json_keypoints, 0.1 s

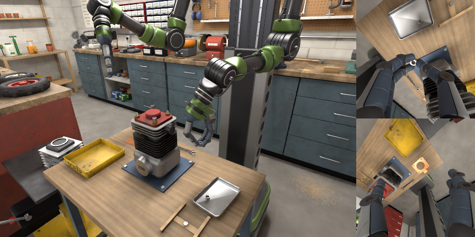R 535 -335 385, 0 0 -100, -59 -81 0, 126, tips 0 -75 146, 12 74 147, -12 74 147. L 527 85 175, 0 2 -100, 83 -56 -1, 1, tips 0 9 145, 12 -10 146, -12 -9 146. Base. Camera 1027 395 549, -70 -56 -44, -61 79 -4
{"right": {"points": [534.8, -334.6, 505.0, 578.0, -275.8, 385.0, 491.9, -393.8, 385.0], "thumb": [0.0, -74.9, 145.6], "index": [11.5, 73.7, 146.7], "middle": [-11.5, 73.7, 146.7]}, "left": {"points": [526.3, 82.6, 295.1, 535.5, 78.8, 175.0, 518.2, 90.7, 175.1], "thumb": [0.0, 8.7, 144.7], "index": [11.5, -9.9, 146.1], "middle": [-11.5, -8.8, 146.3]}, "base": [0.0, 0.0, 0.000]}

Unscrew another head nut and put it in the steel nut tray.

{"right": {"points": [534.5, -334.5, 505.1, 577.9, -275.6, 385.1, 491.8, -393.6, 385.1], "index": [11.5, 73.6, 146.7], "middle": [-11.5, 73.6, 146.8]}, "left": {"points": [529.9, 120.5, 239.4, 539.4, 117.2, 119.4, 521.4, 126.1, 119.5], "thumb": [0.0, 2.8, 142.1], "index": [11.5, -4.4, 144.1], "middle": [-11.5, -2.9, 144.4]}, "base": [-0.1, 0.0, 0.000]}
